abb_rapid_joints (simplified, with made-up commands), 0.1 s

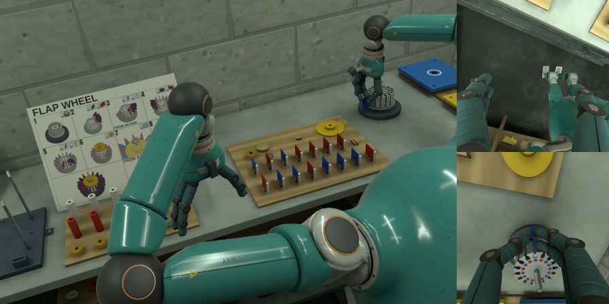R joints 134 93 -103 94 -75 83 -148, 538 -405 74, 9 -1 -100, 99 -11 10, 8, tips 0 -14 146, 12 12 146, -12 12 147. L joints 150 109 -79 127 -51 111 -32, 311 319 208, 0 0 -100, 0 -100 0, 126, tips 0 75 145, 12 -74 147, -12 -74 147. Torso joints 365. Base. Camera -270 594 777, 71 -41 -57, -57 -81 -13
T_ROB_R: MoveAbsJ [134.4,93.4,-102.6,93.8,-74.8,82.7,-147.8], v10, fine, tool0;
T_ROB_R: g_MoveTo 8.2;
T_ROB_R: Set_thumb [0.0,-13.5,146.1];
T_ROB_R: Set_index [11.5,12.0,146.4];
T_ROB_R: Set_middle [-11.5,11.7,146.6];
T_ROB_L: MoveAbsJ [149.6,108.8,-78.5,127.4,-50.6,111.5,-32.3], v10, fine, tool0;
T_ROB_L: g_MoveTo 126.1;
T_ROB_L: Set_thumb [0.0,75.1,145.4];
T_ROB_L: Set_index [11.5,-74.1,146.5];
T_ROB_L: Set_middle [-11.5,-74.1,146.5];
Set_torso [365.2];
Set_base [0.0,0.0,0.0];

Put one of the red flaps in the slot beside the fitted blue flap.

T_ROB_R: MoveAbsJ [134.7,93.4,-102.4,93.7,-74.7,83.3,-147.6], v20, fine, tool0;
T_ROB_R: g_MoveTo 8.4;
T_ROB_R: Set_thumb [0.0,-13.6,146.0];
T_ROB_R: Set_index [11.5,12.1,146.3];
T_ROB_R: Set_middle [-11.5,11.2,146.6];
Set_base [0.2,0.1,0.0];
